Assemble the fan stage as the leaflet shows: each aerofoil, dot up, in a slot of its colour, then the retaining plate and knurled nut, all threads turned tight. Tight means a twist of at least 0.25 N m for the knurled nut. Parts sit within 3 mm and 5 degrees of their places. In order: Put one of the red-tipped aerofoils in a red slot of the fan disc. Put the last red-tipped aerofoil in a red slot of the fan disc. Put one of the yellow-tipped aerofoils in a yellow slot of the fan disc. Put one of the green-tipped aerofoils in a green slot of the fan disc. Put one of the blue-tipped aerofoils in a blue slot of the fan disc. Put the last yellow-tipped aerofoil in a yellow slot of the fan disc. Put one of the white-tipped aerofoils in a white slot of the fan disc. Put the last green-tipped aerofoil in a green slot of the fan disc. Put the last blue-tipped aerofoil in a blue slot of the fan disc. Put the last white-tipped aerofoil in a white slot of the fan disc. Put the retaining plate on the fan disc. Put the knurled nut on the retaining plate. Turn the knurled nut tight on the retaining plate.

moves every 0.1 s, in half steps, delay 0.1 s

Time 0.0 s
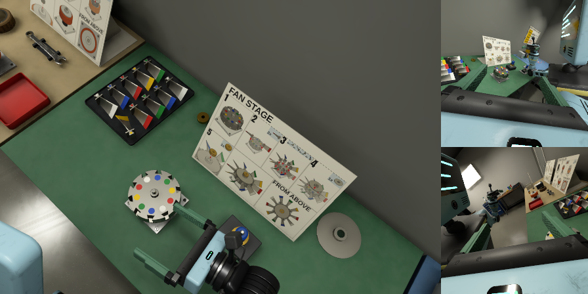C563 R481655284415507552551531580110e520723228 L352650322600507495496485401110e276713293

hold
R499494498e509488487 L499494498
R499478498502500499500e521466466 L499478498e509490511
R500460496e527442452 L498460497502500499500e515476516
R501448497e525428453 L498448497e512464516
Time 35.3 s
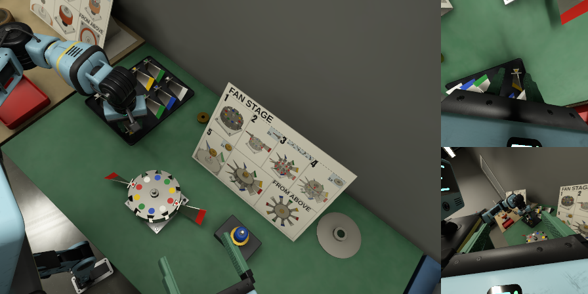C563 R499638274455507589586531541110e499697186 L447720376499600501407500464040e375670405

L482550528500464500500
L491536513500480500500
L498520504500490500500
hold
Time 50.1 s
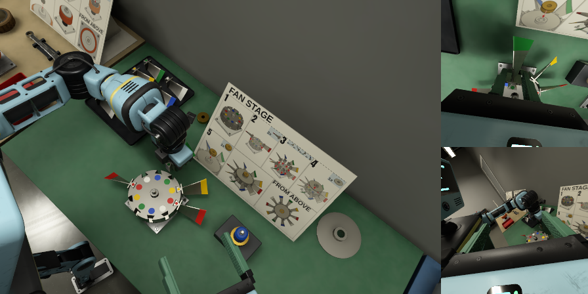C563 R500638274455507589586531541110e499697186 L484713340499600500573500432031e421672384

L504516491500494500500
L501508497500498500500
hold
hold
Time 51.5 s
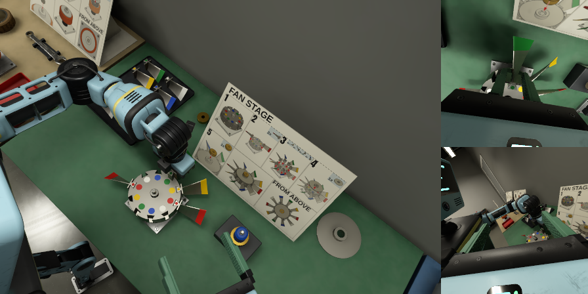C563 R499638274455507589586531541110e499697186 L484719338500600499575499434031e421675383

L501510502
L500510500
L500512500
L500512500
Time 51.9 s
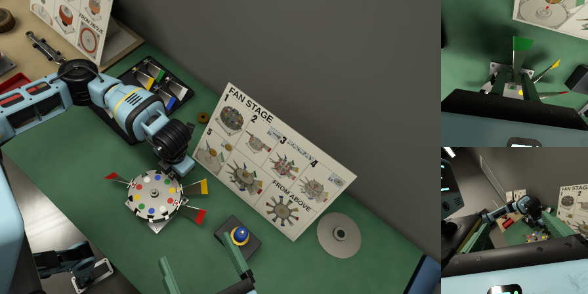C563 R499638274455507589586531541110e499697186 L484721338500600499575499434031e421676383

L500512500
L500510500
L500510500
L500510500
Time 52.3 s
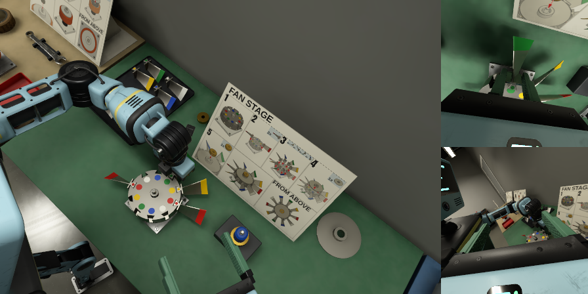C563 R499638274455507589586531541110e499697186 L484724338500600499575499434031e421677383

L500512500
L500512500
L500510500
L500506500
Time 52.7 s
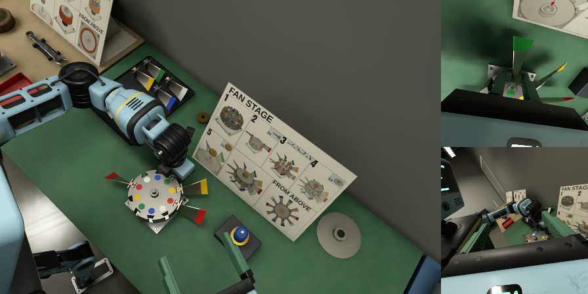C563 R499638274455507589586531541110e499697186 L484726338500600499575499434031e420678383

hold
hold
L500502500500500500510
L500502500500500500509
L500500500
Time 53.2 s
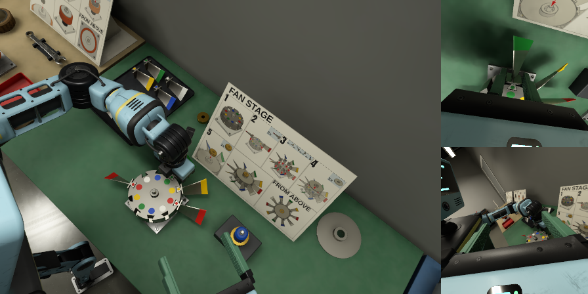C563 R499638274455507589586531541110e499697186 L484726338500600499575499434041e420679383

hold
hold
hold
L500486500
L499470503500498500500
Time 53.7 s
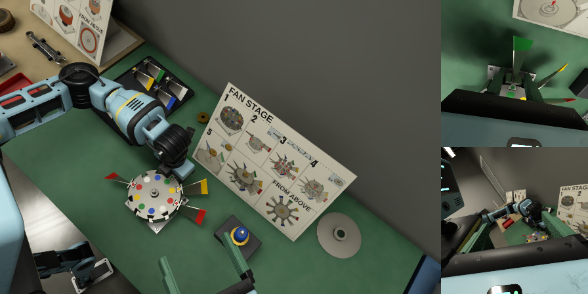C563 R499638274455507589586531541110e499697186 L484725338500600499575499434040e420678383

L494450525500490500500
L486444553500480500500
L479462584501468502500
L476488600501458502500
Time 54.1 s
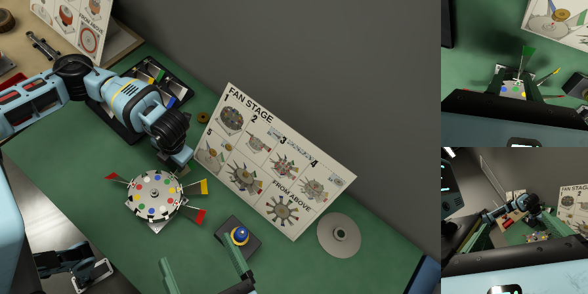C563 R499638274455507589586531541110e499697186 L482716349500600499584499446040e416673388

L474500606500450500500
L473500607500444500500
L472500605500442500500
L473500604500440500500
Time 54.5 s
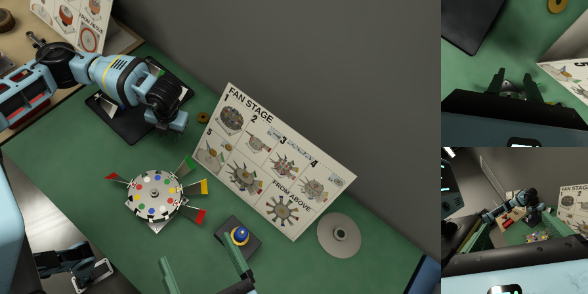C563 R499638274455507589586531541110e499697186 L476715371500600499599499483040e403673396

L473500604500438500500
L474500606501438502500e458488519
L474502606501440502500
L473502604501440502500
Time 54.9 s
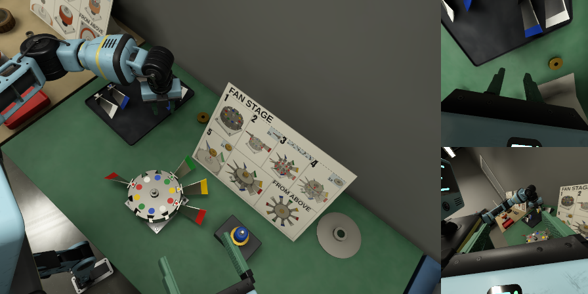C563 R499638274455507589586531541110e499697186 L471716394500600499596500529040e394671400

L473512604502444499500
L474524601502448499500
L475540589500456500500
L483548570500466500500
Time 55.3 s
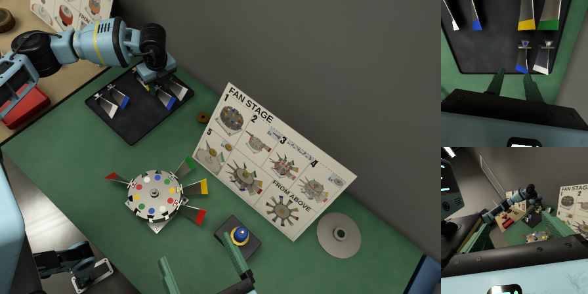C563 R499638274455507589586531541110e499697186 L466721415501600498578500563040e390672401

L490546544503478501500
L496534519503488501500
L499520506
L500508500
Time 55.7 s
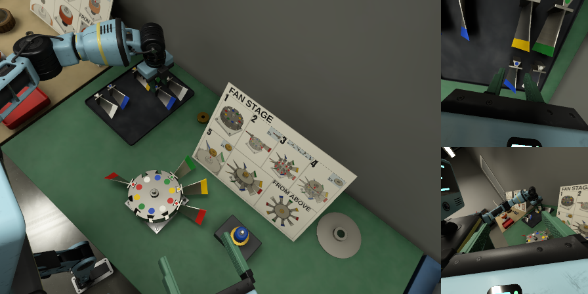C563 R499638274455507589586531541110e499697186 L465728422501600499570500571040e390675401

L502504499500500500500
hold
L500500500
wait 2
L500504500
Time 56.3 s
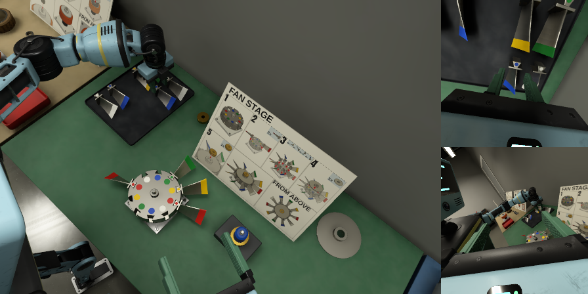C563 R499638274455507589586531541110e499697186 L465729422501600499570500572040e390675401

L502510499
L502522499
L501530502
L501534502
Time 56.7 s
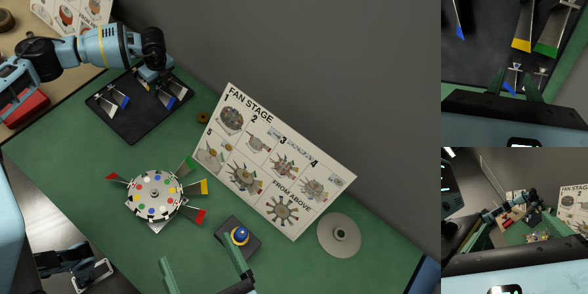C563 R499638274455507589586531541110e499697186 L465733422501600499570500572040e390677400

L500532500
L499522498
L500512500
hold
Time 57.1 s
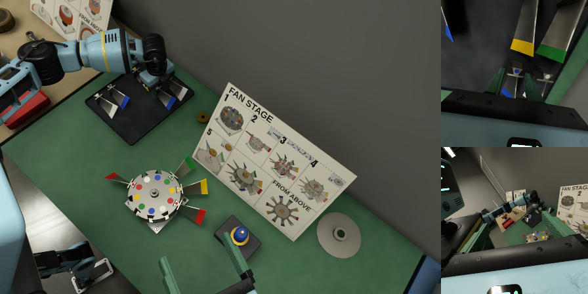C563 R499638274455507589586531541110e499697186 L465738421501600499570500572040e390679400

hold
L500500500500500500460
hold
hold
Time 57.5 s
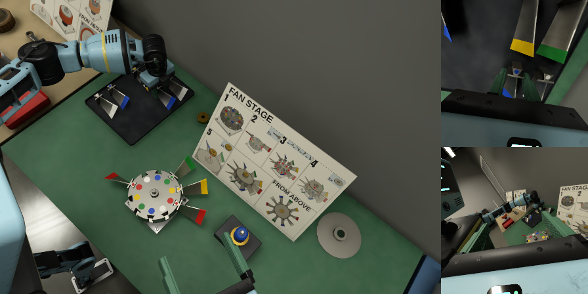C563 R499638274455507589586531541110e499697186 L465738422501600499570500572031e390679400

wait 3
L500486500
L500468500
L500434496500502500500
L501410487500504500500
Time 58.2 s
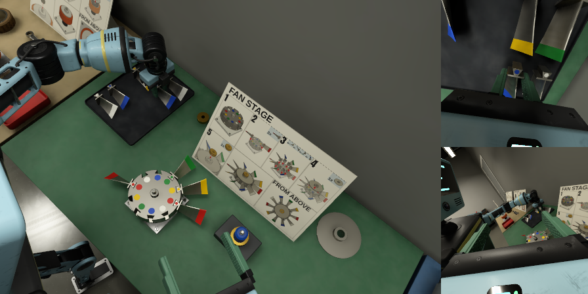C563 R499638274455507589586531541110e499697186 L465733421500600499570500571031e390676401

L504406465500508500500
L504418439498512501500
L504436420498516501500
L505448407500518500500
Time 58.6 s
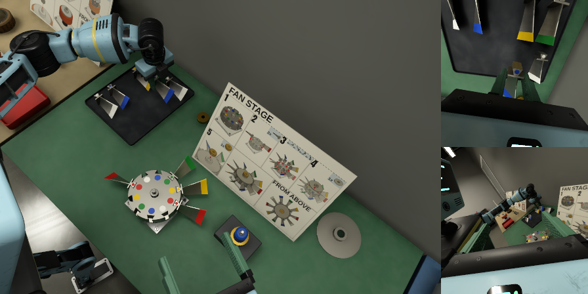C563 R499638274455507589586531541110e499697186 L465714412501600499575500566031e389671402

L504464398500520500500e503488501
L505474395498522501500
L506486392498522501500
L506494390498524501500
